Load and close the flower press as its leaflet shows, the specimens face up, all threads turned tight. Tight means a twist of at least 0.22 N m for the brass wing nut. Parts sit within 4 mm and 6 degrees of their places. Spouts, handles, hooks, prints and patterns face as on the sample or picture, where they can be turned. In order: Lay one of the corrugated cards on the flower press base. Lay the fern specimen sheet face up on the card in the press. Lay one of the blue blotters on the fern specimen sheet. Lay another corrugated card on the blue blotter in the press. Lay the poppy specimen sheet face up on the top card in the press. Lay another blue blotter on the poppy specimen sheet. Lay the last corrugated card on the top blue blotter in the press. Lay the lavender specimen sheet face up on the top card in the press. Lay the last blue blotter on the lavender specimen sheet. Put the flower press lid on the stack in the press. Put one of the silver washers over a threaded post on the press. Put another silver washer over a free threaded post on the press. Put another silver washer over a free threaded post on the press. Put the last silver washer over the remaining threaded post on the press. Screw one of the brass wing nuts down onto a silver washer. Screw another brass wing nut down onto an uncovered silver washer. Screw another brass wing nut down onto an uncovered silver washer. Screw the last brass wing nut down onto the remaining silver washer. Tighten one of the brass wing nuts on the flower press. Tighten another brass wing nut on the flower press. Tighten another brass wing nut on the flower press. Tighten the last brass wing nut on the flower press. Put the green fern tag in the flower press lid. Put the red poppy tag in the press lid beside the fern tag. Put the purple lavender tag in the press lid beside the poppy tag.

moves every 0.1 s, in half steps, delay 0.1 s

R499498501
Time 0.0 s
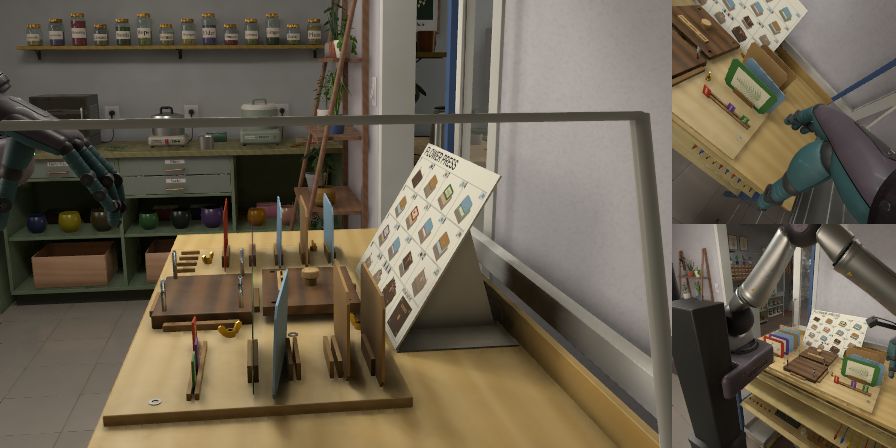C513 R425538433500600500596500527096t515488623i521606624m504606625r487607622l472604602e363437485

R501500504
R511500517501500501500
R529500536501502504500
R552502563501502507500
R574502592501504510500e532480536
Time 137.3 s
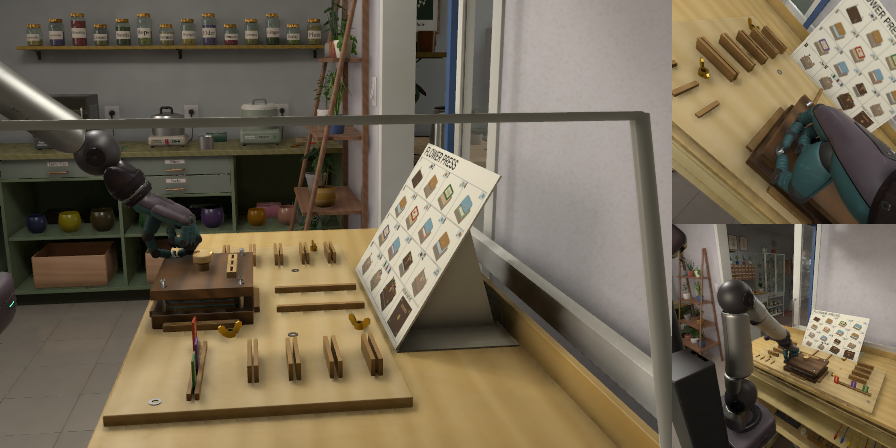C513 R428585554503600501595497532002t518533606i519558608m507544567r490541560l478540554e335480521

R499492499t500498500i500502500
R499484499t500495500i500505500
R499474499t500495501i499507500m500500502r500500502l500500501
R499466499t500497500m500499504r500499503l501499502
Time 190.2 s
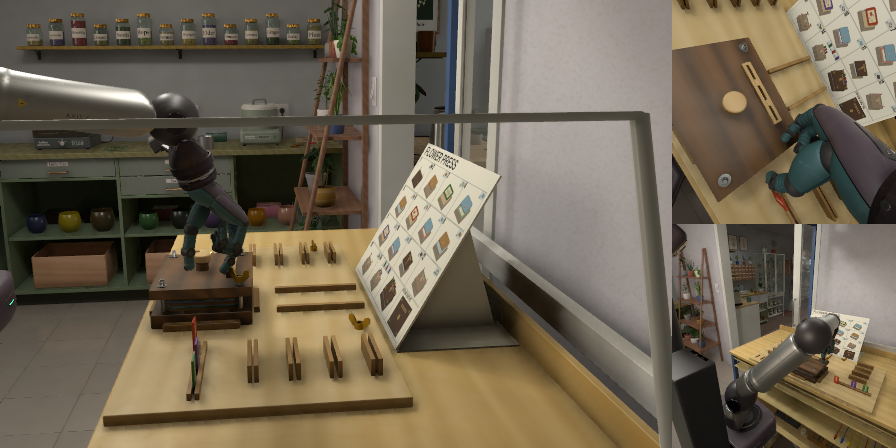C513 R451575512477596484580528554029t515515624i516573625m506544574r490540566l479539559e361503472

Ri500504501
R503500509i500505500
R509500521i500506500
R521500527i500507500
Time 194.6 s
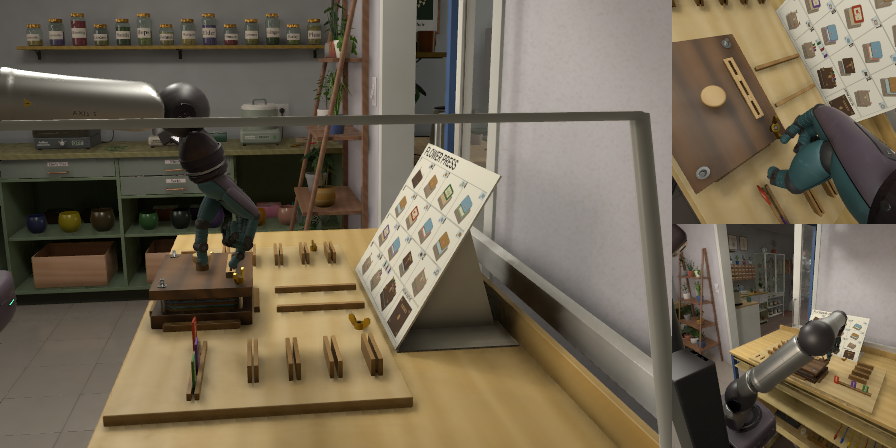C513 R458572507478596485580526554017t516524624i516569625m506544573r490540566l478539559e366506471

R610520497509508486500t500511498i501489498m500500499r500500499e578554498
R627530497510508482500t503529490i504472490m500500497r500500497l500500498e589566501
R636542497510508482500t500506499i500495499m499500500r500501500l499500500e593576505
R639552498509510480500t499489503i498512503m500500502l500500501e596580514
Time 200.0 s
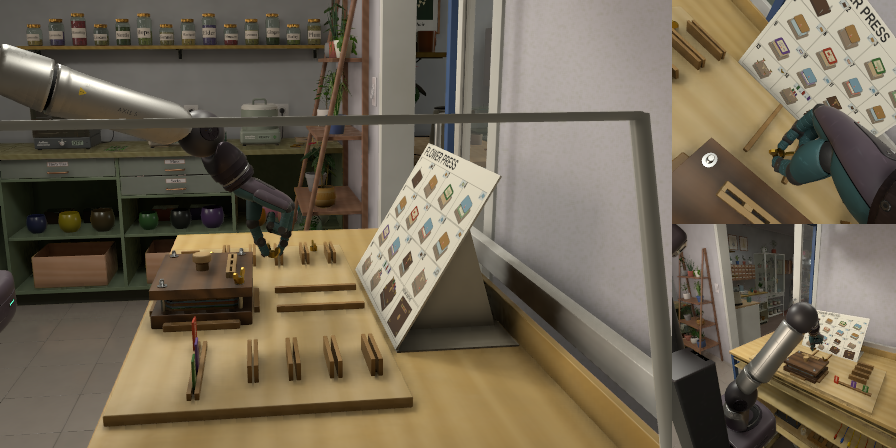C513 R468576547500600500597500526002t515535624i516560625m507545563r490542556l478541551e369492498

R432496562500512500500
R457502541500508500500
R475504521
hold
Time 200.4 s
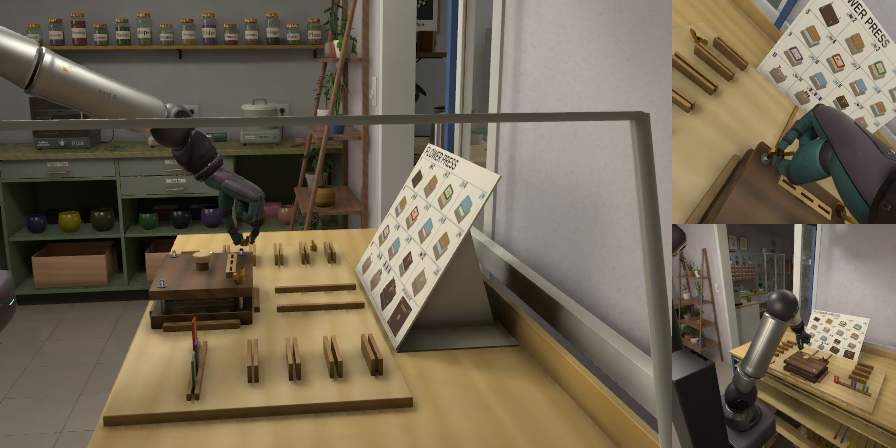C513 R458576558501600500598499519002t515535624i516560625m507545563r490542556l478541551e364488505

hold
hold
hold
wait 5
R499500499493498498500
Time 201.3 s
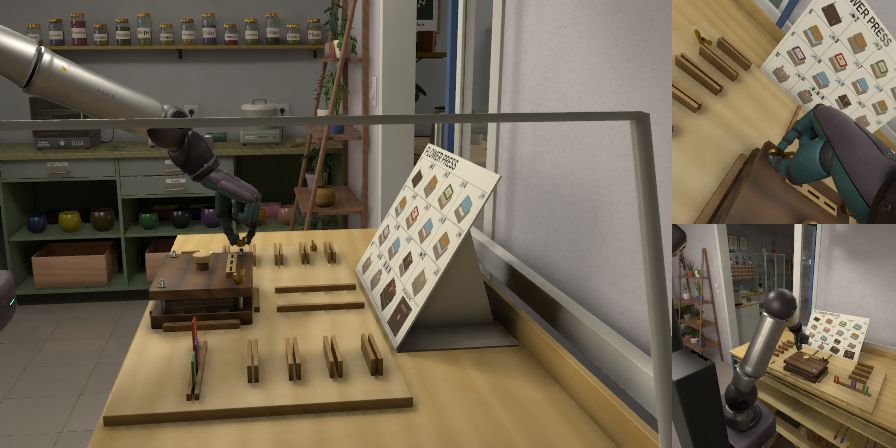C513 R457576558500600500598500519002t515535624i516560625m507545563r490542556l478541551e363487505

R497502500480494497500
R497502503469488496500
R497502506462486495500
R497504503466488494500
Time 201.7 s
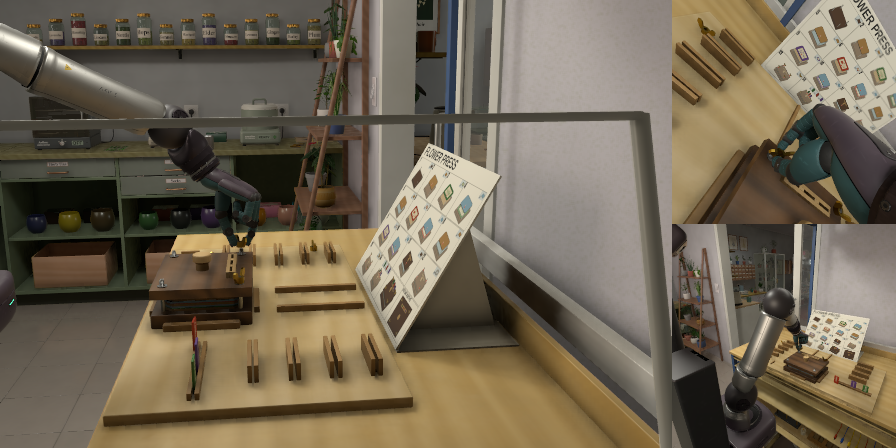C513 R457577558503599486597501524002t515535624i516560625m507545563r490542556l478541551e364487509

R499504501
R497504500
R499504499
R499506499
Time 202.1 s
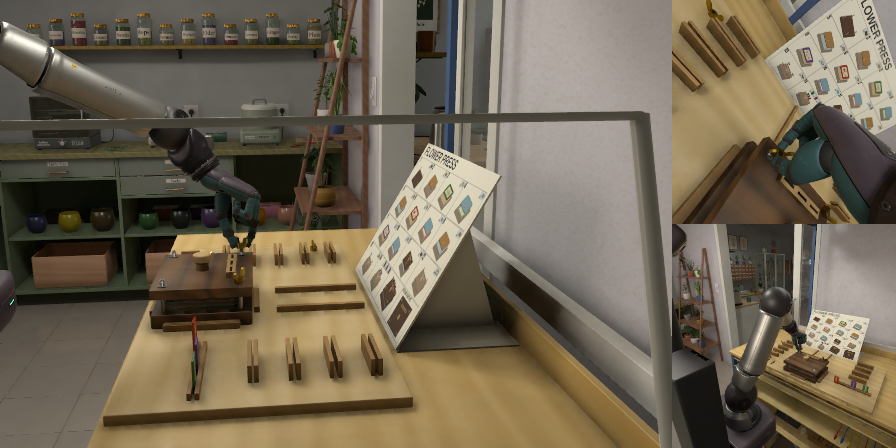C513 R457578558506597477596501527002t515535624i516560625m507545563r490542556l478541551e365487512

R499508499
R499498499
Rt503514496r500501500
hold
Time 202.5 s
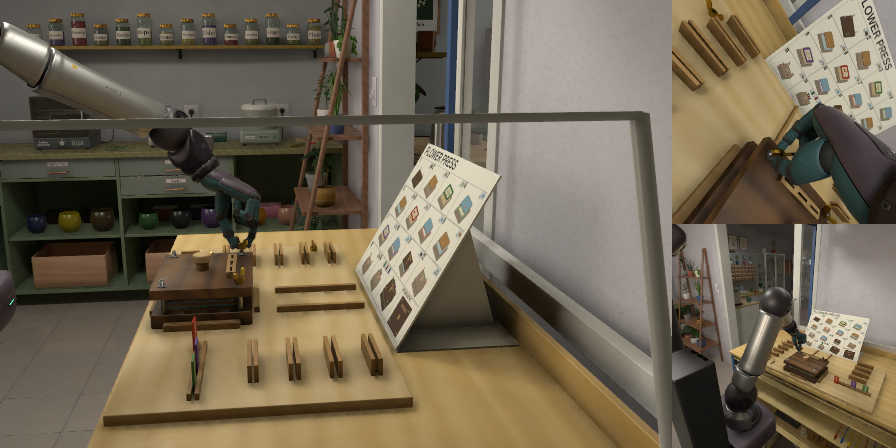C513 R457578558506597477596501527002t515535624i516560625m507545563r490542556l478541551e365487512

hold
hold
hold
R497494500
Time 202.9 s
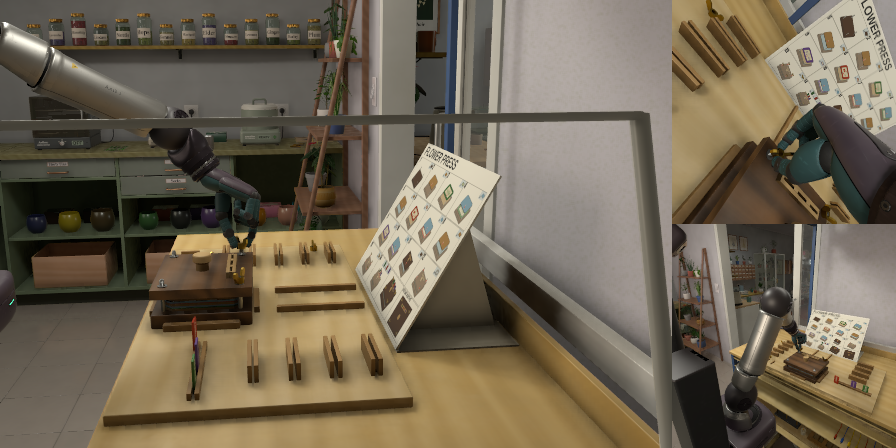C513 R457578558506597477596501527002t515535624i516560625m507545563r490543556l478541551e365487512

R497492500
R497492497
R497494497
hold
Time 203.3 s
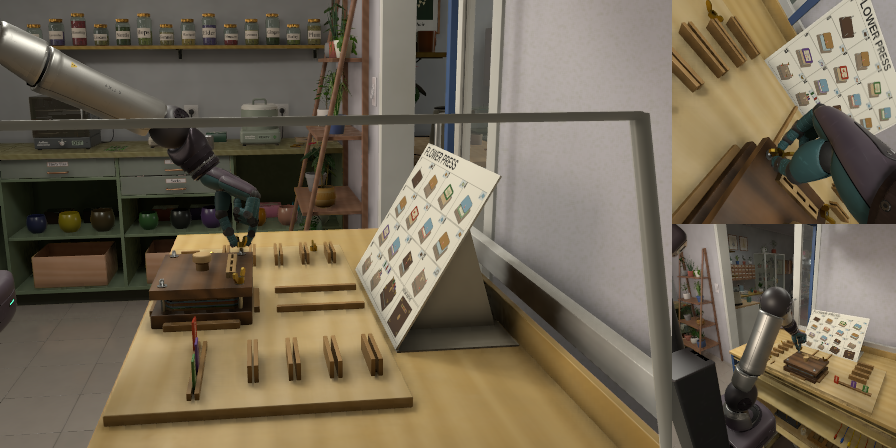C513 R457577558506597477596501527002t516535624i516560625m507545563r490543556l478541551e365487512

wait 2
R499500499501498501500
R499502499
R499504499501498501500
R499504499
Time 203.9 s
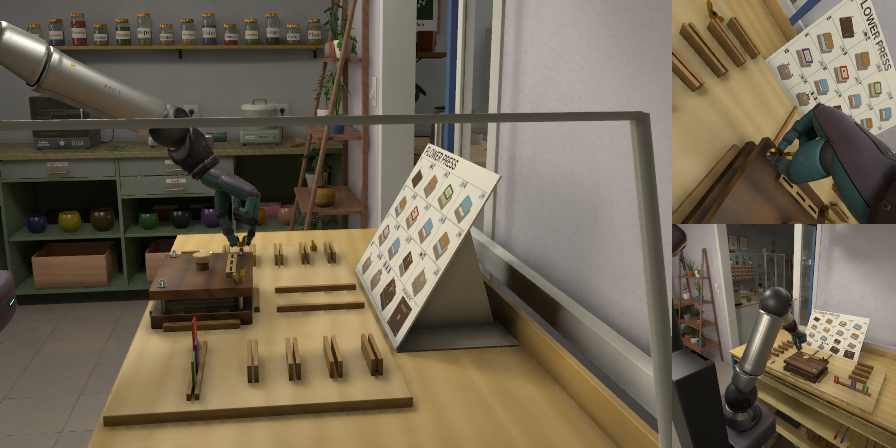C513 R457577558505597477596501528002t516535624i516560625m507545563r490543556l478541551e365487511

R499504499
R499504499
R499508499
R499510499
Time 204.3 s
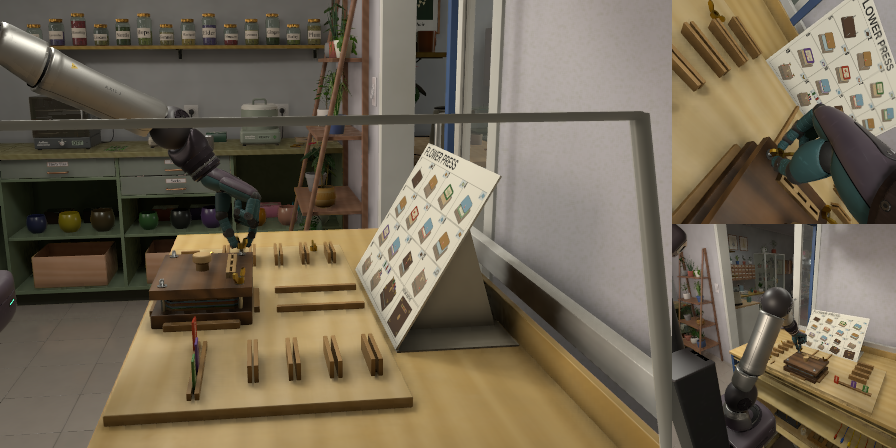C513 R457578558505597478596501528002t516535624i516560625m507545563r490543556l478541551e365487511

R499498499
hold
R497496500
hold
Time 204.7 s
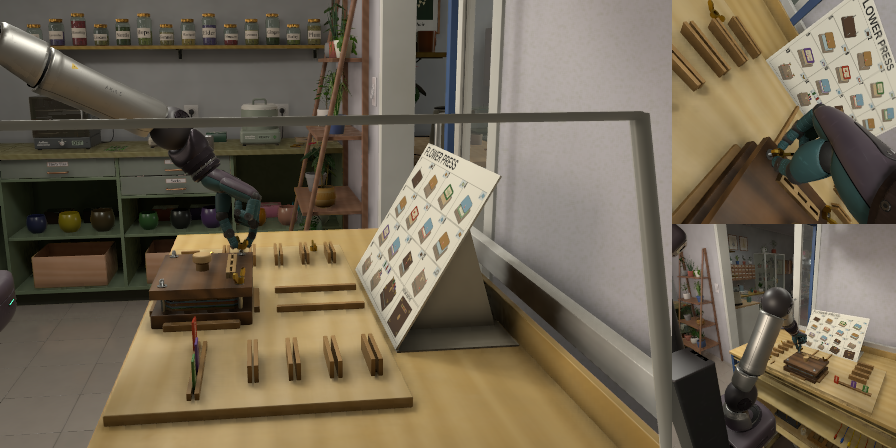C513 R457578558505597478596502528002t515535624i516560625m507545563r490543556l478541551e365487511

hold
hold
R497494497
R497490497
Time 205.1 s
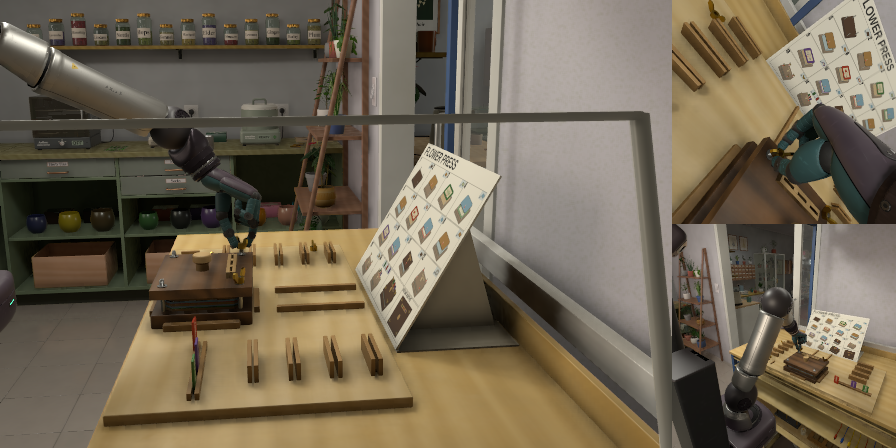C513 R457578558505597478596502528002t515535624i516560625m507545563r490543556l478541551e365487511

hold
hold
R499496499
hold
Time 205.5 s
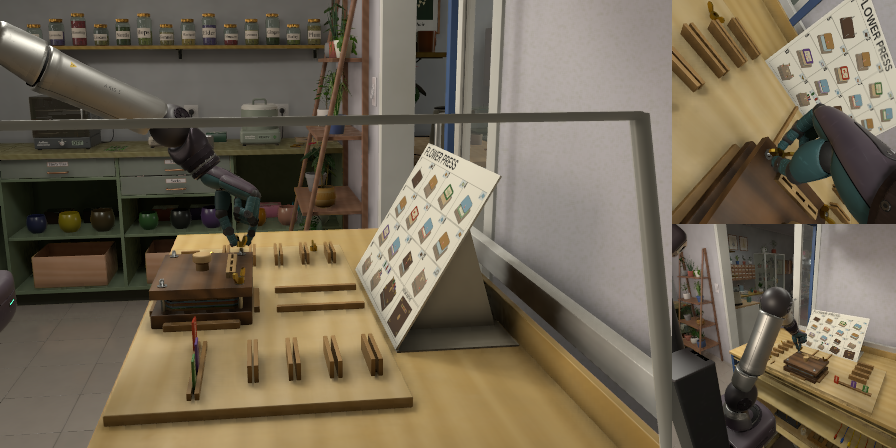C513 R457577558505597478596502528002t516535624i516560625m507545563r490543556l478541551e365487511

hold
R497500500503498500500
R496502498504496502500
R496504498
R497506497503498500500
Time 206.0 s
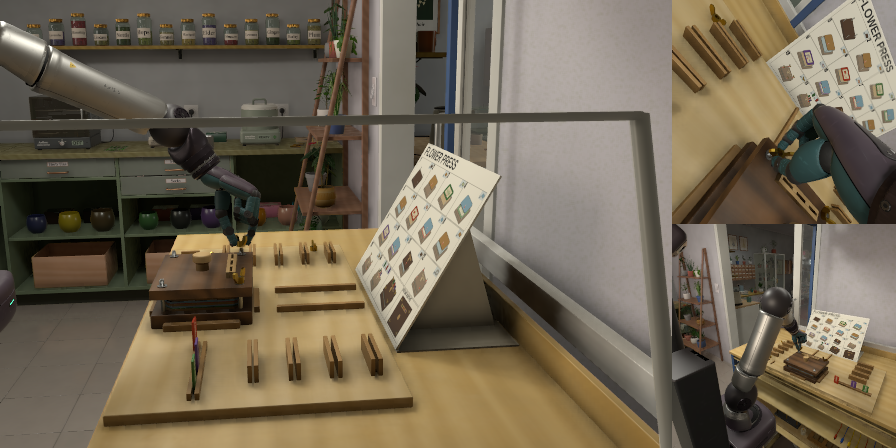C513 R457577558505598479596502529002t516535624i516560625m507545563r490543556l478541551e365487510

hold
R499506499
R499506499
R497508500
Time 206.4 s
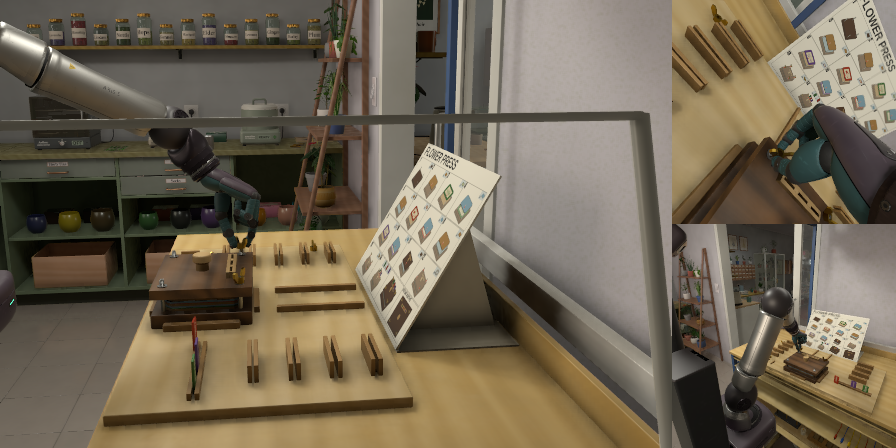C513 R457578558505598480595501530002t516535624i516560625m507545563r490543556l478541551e365487510

R499498499
hold
hold
hold
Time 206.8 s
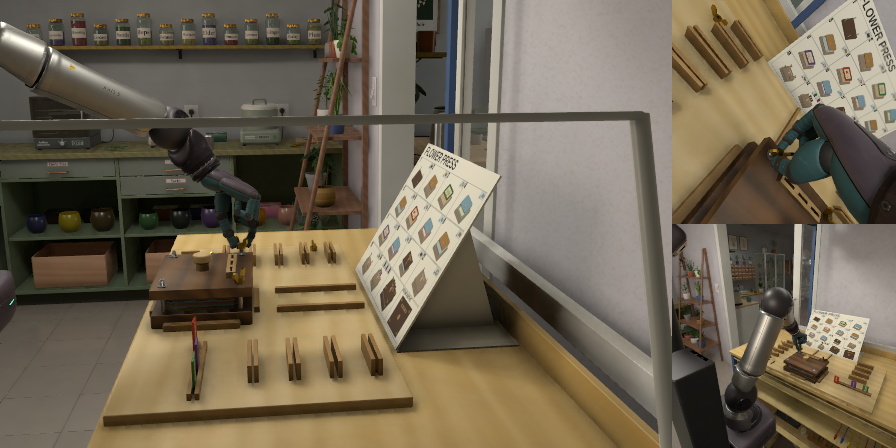C513 R457578558505598480595501530002t515535624i516560625m507545563r490543556l478541551e365487510

hold
hold
R496494498
R496490498
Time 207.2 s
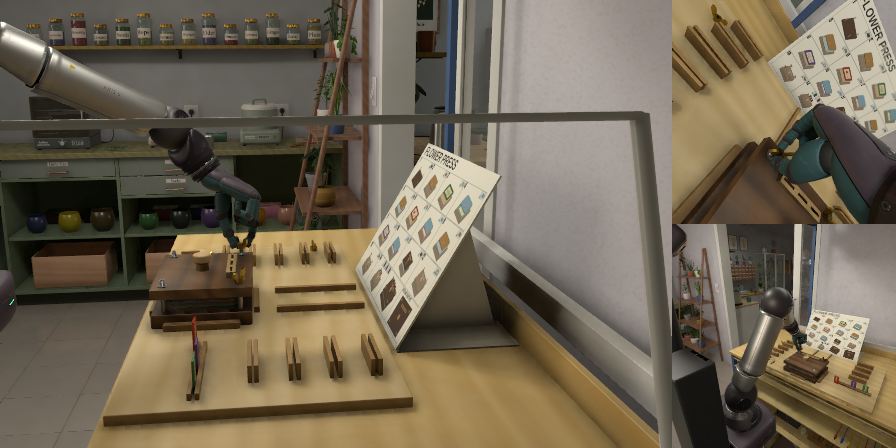C513 R457577558505598480595501530002t516535624i516560625m507545563r490543556l478541551e365487510

hold
hold
hold
hold
hold
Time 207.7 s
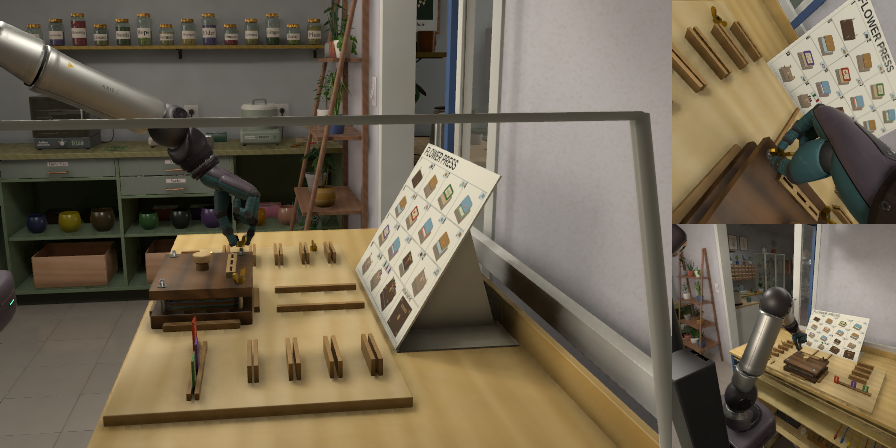C513 R457577558505598480595501530002t516535624i516560625m507545563r490543556l478541551e364487510

R500500497t500513495
R502504496501500501500
hold
R499506496
R497504497
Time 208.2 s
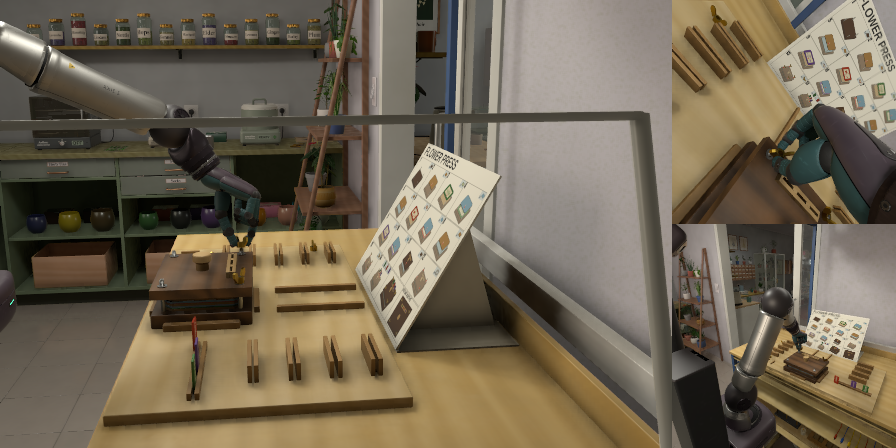C513 R457577558504598480595502530002t514535624i516560625m507545563r490543556l478541551e365487510

R497506497
R497508500
R497510500
R499498499t503513496
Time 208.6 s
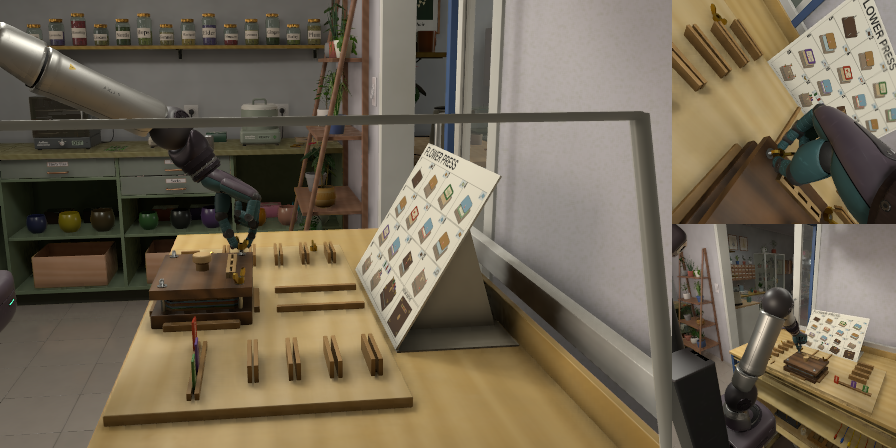C513 R457578557504598480595502530002t514535624i516560625m507545563r490543556l478541551e365487510

hold
hold
hold
hold
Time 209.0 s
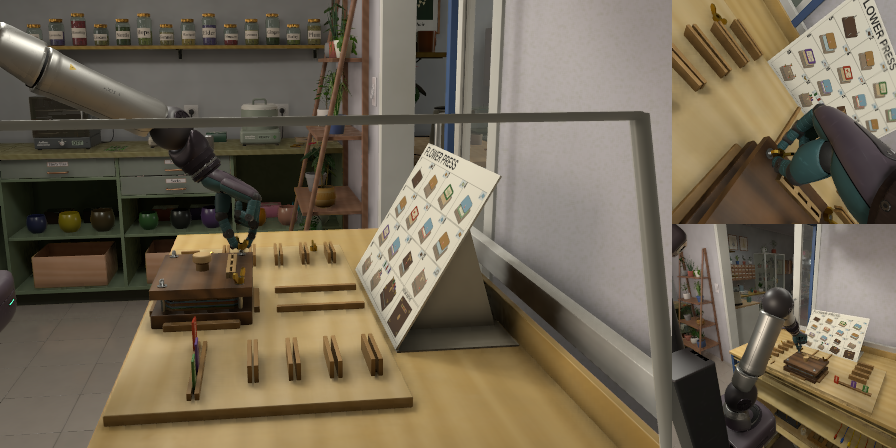C513 R457578557504598480595502530002t515535624i516560625m507545563r490543556l478541551e365487510

hold
R497494500
R497490500
R497488500
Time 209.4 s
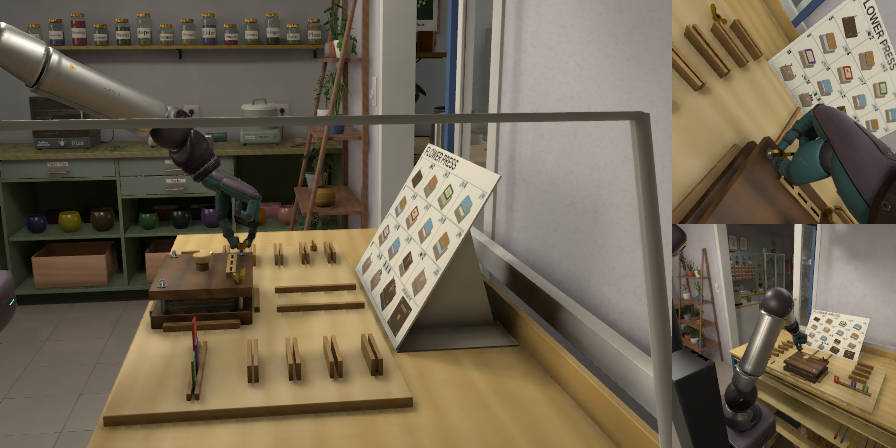C513 R457577558504598480595502530002t515535624i516560625m507545563r490543556l478541551e365487510

hold
hold
hold
hold
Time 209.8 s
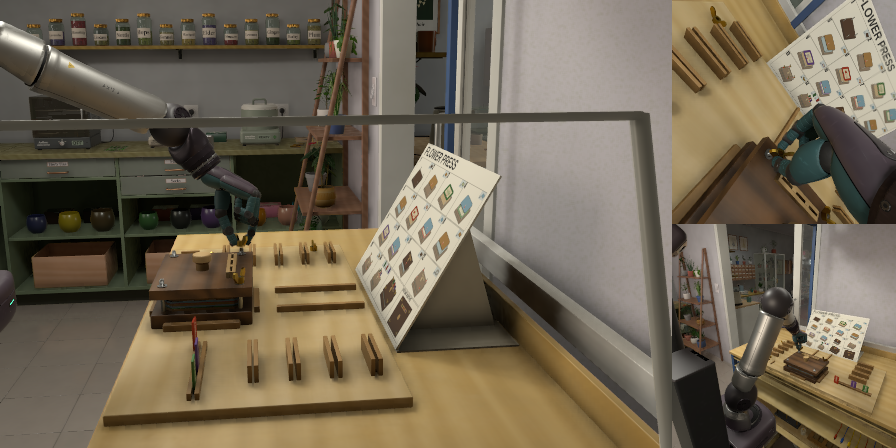C513 R457576558504598480595502530002t515535624i516560625m507545563r490543556l478541551e364487510

R499500499
R499502501
R499504501499500499500
R500504503
R499504501
R499504501499500499500
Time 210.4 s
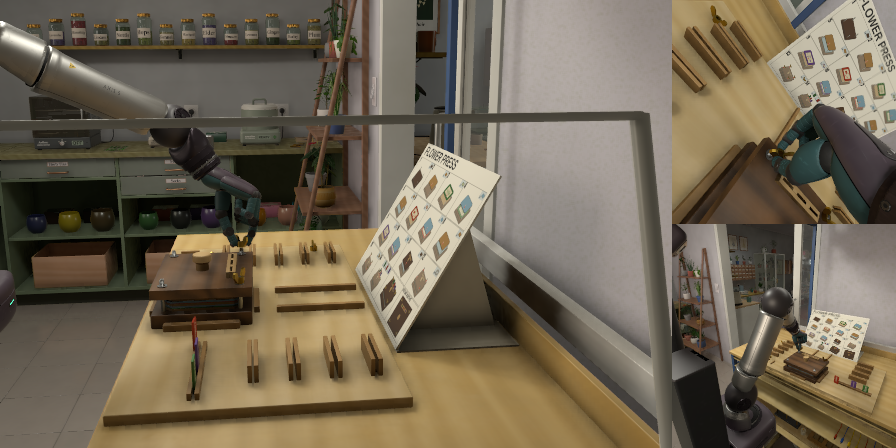C513 R457577558505598480595502530002t515535624i516560625m507545563r490543556l478541551e365487510

R499504499
R499504499
R499506499
R497508500
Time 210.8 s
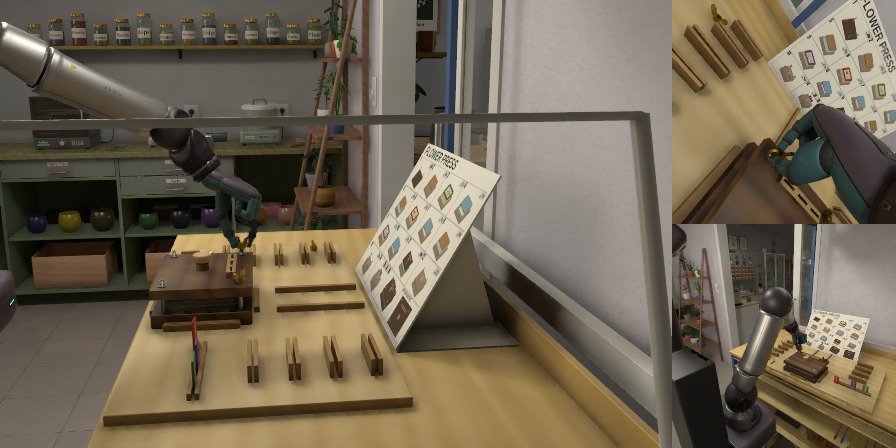C513 R458578558505598479595501530002t515535624i516560625m507545563r490543556l478541551e365487511

R499498499
hold
hold
hold
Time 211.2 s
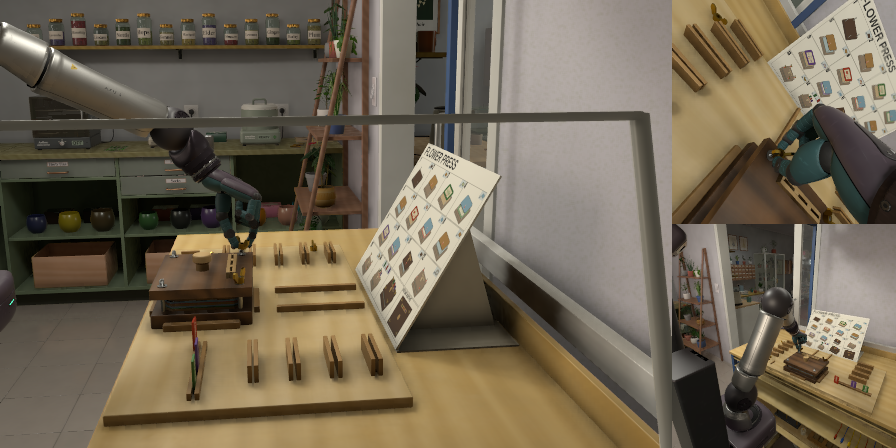C513 R458578558505598479595501530002t515535624i516560625m507545563r490543556l478541551e365487511

hold
hold
R496494498
R496490498
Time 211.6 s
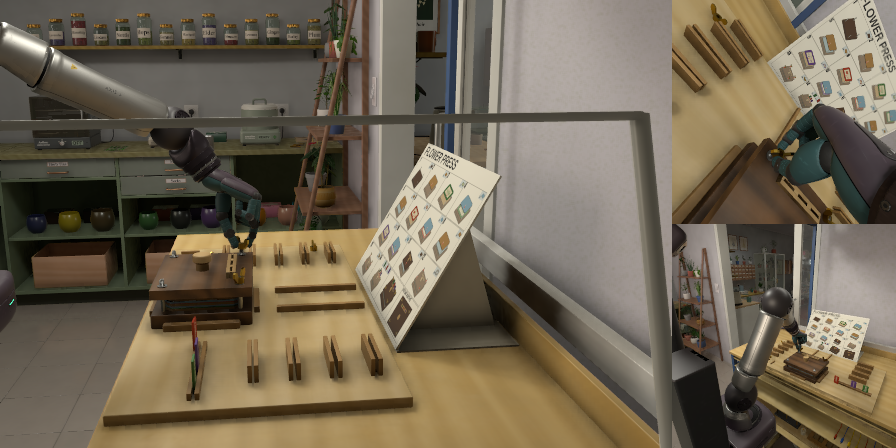C513 R458578558505598479595501530002t515535624i516560625m507545563r490543556l478541551e365487511

hold
R499492499
hold
hold
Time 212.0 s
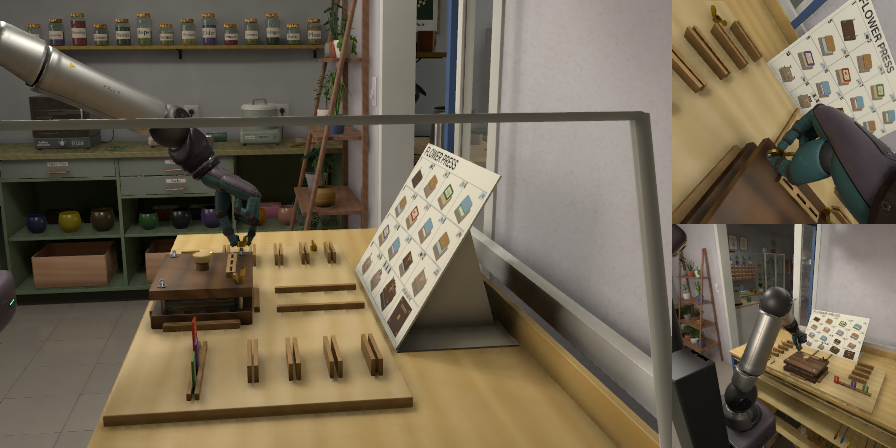C513 R457577558505598479595501530002t515535624i516560625m507545563r490543556l478541551e364487511

hold
hold
R496502498
R494504497
R494506497499500501500
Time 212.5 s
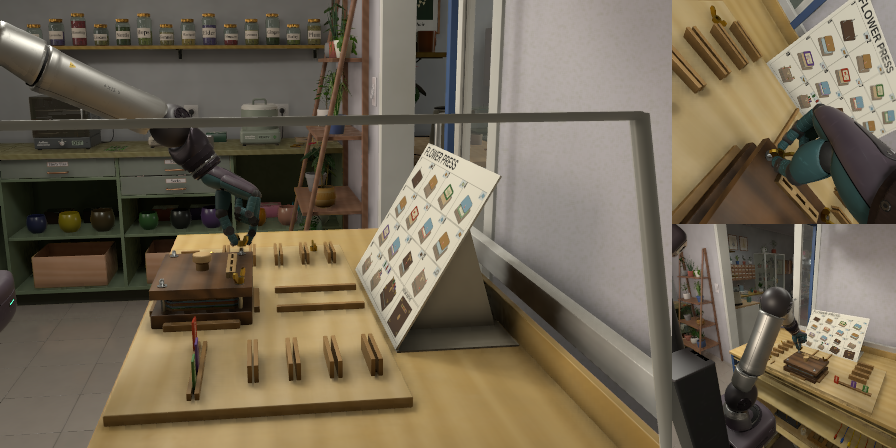C513 R457577558505598479595501530002t515535624i516560625m507545563r490543556l478541551e364487511

R496506498
R496506498
R497506500
R497508500
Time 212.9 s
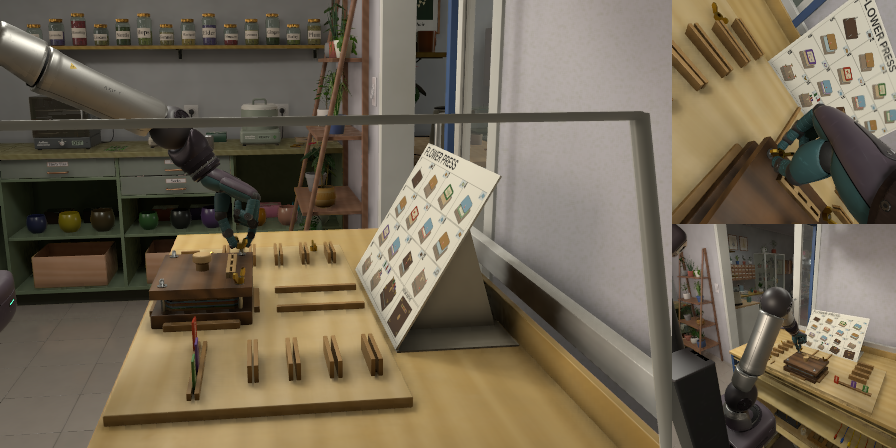C513 R457578558505598478595502530002t515535624i516560625m507545563r490543556l478541551e365487511

R499498499
hold
hold
hold
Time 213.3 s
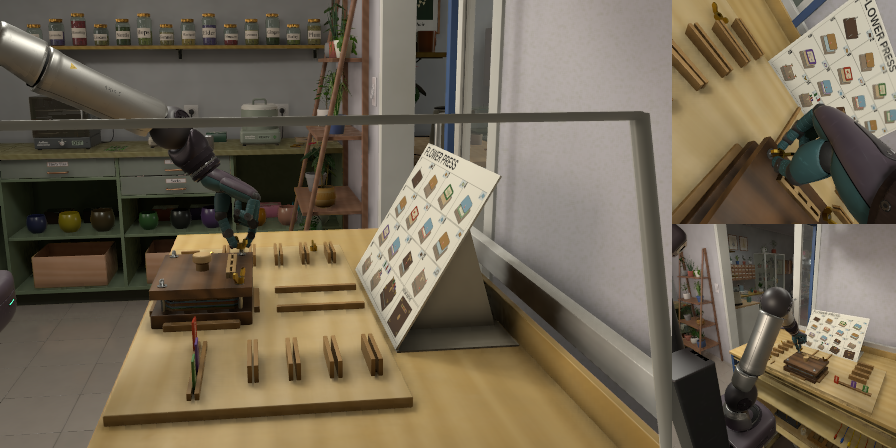C513 R457578558504598478595502530002t515535624i516560625m507545563r490543556l478541551e365487511

hold
hold
R497494500
R497490500
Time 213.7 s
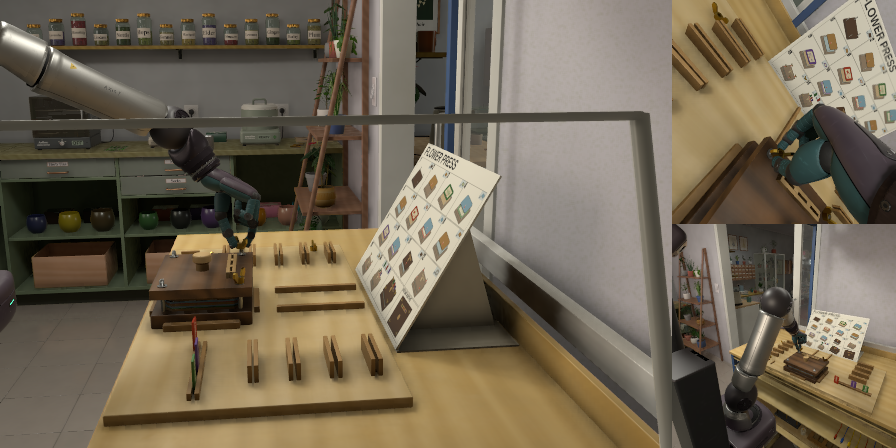C513 R457578558504598478595502530002t515535624i516560625m507545563r490543556l478541551e365487511

hold
hold
hold
hold
hold
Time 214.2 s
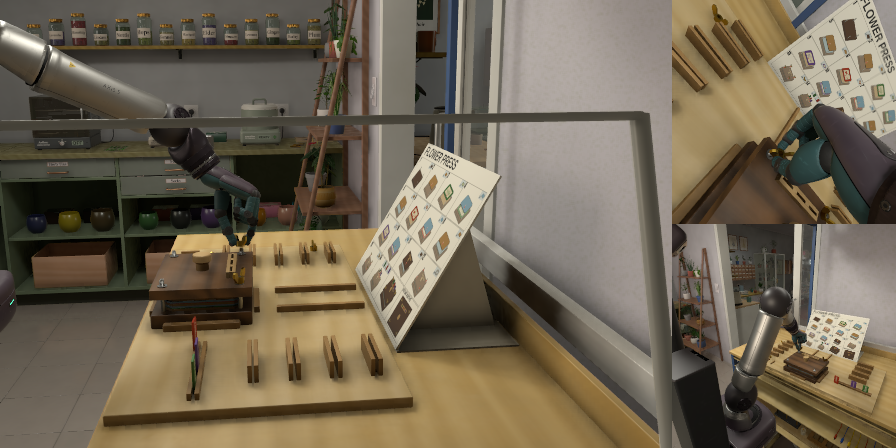C513 R457577558504598478595502530002t515535624i516560625m507545563r490543556l478541551e364487511

R497500497499500499500
R499502496
hold
R500502497499500499500
R500504497
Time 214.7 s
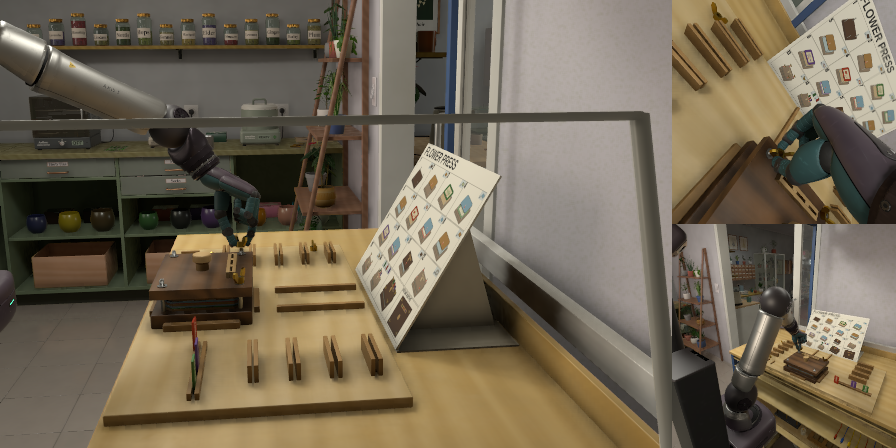C513 R457577558505597478595502530002t515535624i516560625m507545563r490543556l478541551e364487511

R500504497
R499506499
R497506497
R497508497
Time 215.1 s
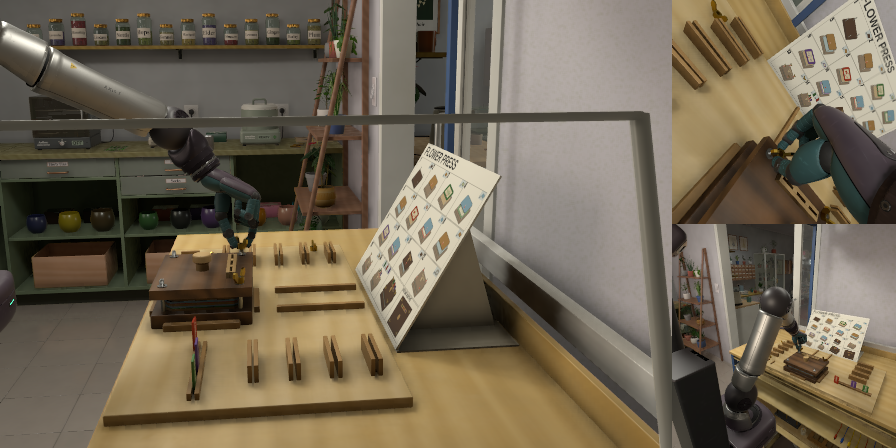C513 R457578558506597477595502530002t515535624i516560625m507545563r490543556l478541551e365487512

R499498499t503513496i502487495
hold
hold
hold
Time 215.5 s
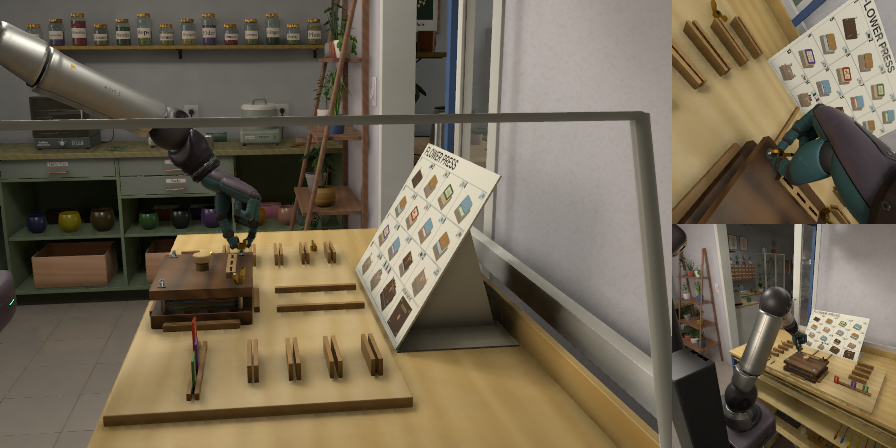C513 R457578558505597477595502530002t516535624i516559625m507545563r490543556l478541551e365487512

hold
hold
R496494498
R496490498
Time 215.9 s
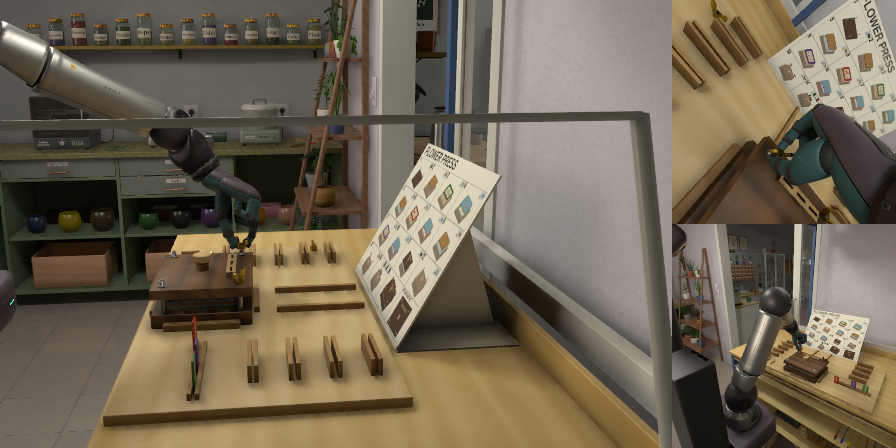C513 R457578558505597477595502530002t516535624i516559625m507545563r490543556l478541551e365487512

hold
hold
R499496499
hold
hold
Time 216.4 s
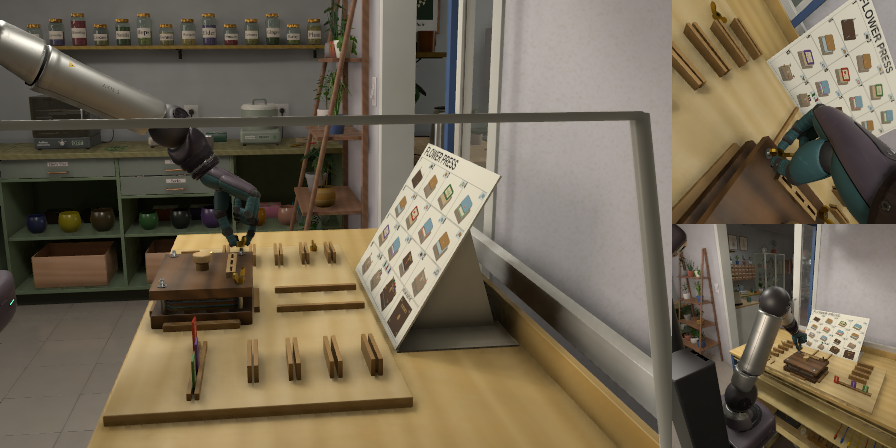C513 R457577558505597477595502530002t516535624i516559625m507545563r490543556l478541551e364486512

R499498499500498500500
R500500500500496500500
R500502500500494500500
R501504501500494500500
R501504501499494501500
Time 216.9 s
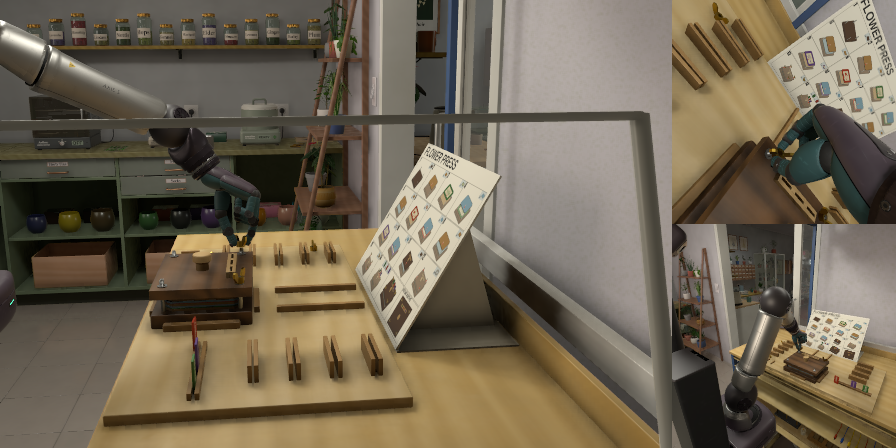C513 R457577558506597477595502532002t516535624i516559625m507545563r490543556l478541551e364487511

R500504500
R499504499t500514496
R497504500
R497506500
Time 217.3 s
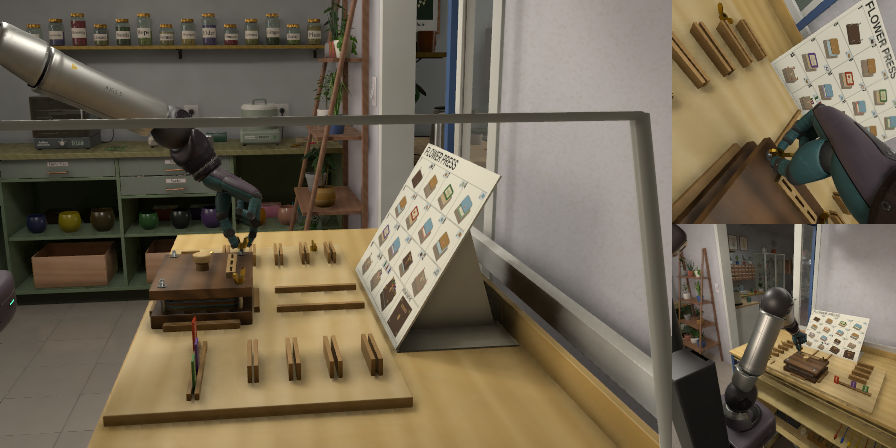C513 R458578558506597477594503534002t516535624i516559625m507545563r490543556l478541551e365487511

R497508500
R499498499
hold
hold
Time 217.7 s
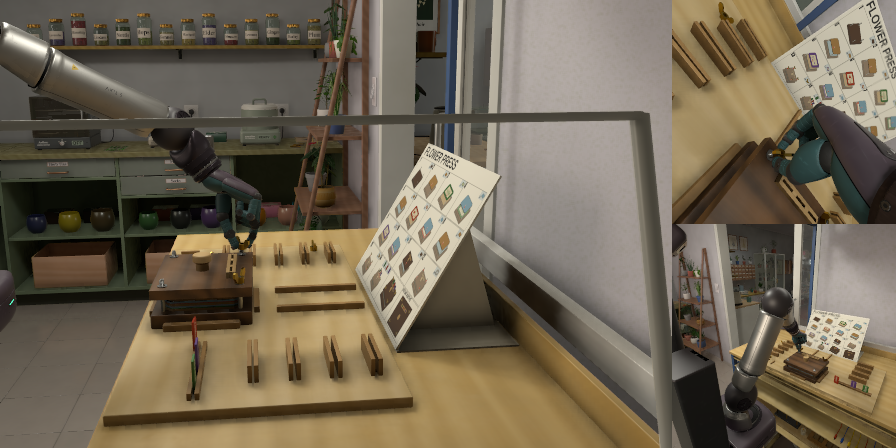C513 R458578558506597477594503534002t514535624i516559625m507545563r490543556l478541551e366487511

hold
hold
hold
R497494500
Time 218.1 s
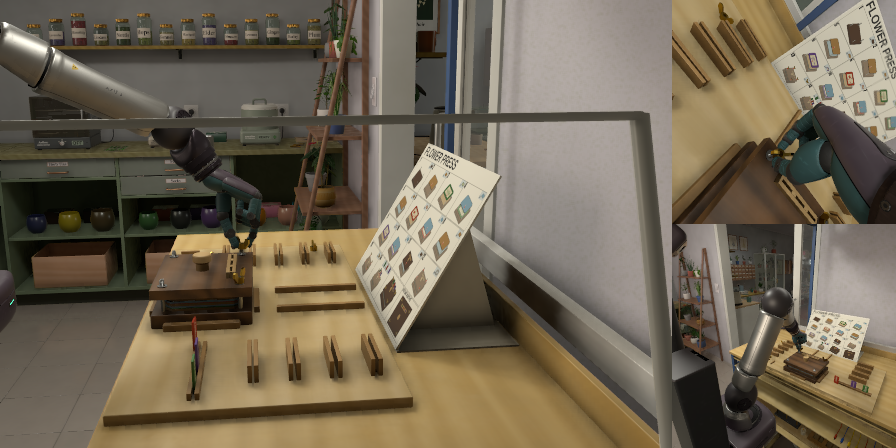C513 R458578558506597477594503534002t515535624i516559625m507545563r490543556l478541551e365487511

R497490500
hold
hold
R497496497t503514495
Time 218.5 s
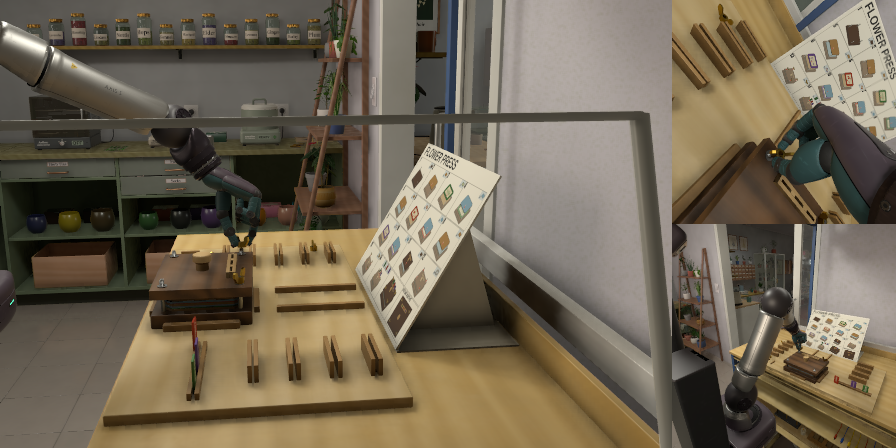C513 R458577558506597477594503534002t515535624i516559625m507545563r490543556l478541551e365487511

hold
hold
hold
R497500497
